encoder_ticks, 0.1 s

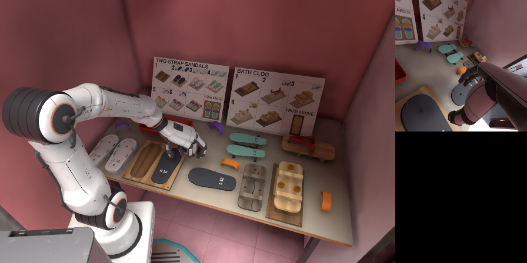R joints 19 -9 140 -64 58 89, 377 -232 106, -2 1 -100, -2 -100 -1, 94, tips 21 9 177, 34 124 178, 9 124 178, -14 58 93, -31 56 85. Torso joints 460. Base. Camera -343 -293 902, 73 0 -68, -3 -100 -4
2259,1948,3638,1319,2705,3066,94,21,9,177,34,124,178,9,124,178,-14,58,93,-31,56,85,460,0,0,2048

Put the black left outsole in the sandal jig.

2334,1896,3665,1335,2602,2954,94,22,9,177,34,124,178,9,124,178,-14,58,93,-30,56,85,460,0,0,2048
